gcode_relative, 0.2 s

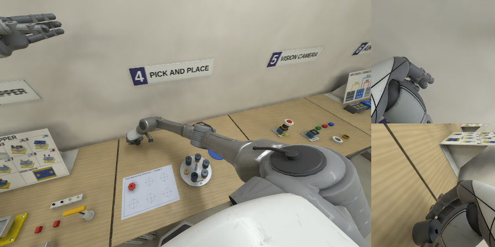R 745 1 62, 39 -7 -92, 17 98 0, 33, tips 14 25 134, 26 75 135, 6 73 135, -11 45 61. L 695 78 713, -6 -99 9, -100 7 1, 104, tips 9 10 133, 25 -112 135, 7 -113 135, -11 -113 131. Camera 129 -39 760, 61 -35 -71, -49 -87 0

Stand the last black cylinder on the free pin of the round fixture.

T1 G91 G1 X0.1 Y0.1 Z11.1 A0.0 B0.0 C0.0 S18.3
T1 M100 (ring) 0.0 2.1 -0.7
